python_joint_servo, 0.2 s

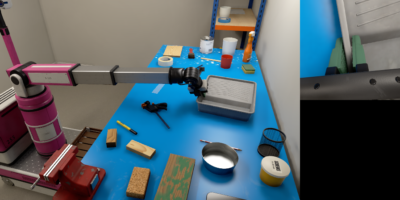R joints 2 97 240 289 32 -78 89, 1061 60 895, 33 50 -80, 94 -13 30, 11. Camera 1090 -1036 1538, -24 81 -54, 96 28 -2
arm.servo_j([0.030, 1.686, 0.240, 0.289, 0.551, -1.353, 1.553])
arm.gripper.move(0.011)

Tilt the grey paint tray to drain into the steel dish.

arm.servo_j([0.030, 1.686, 0.240, 0.289, 0.553, -1.356, 1.552])
arm.gripper.move(0.001)
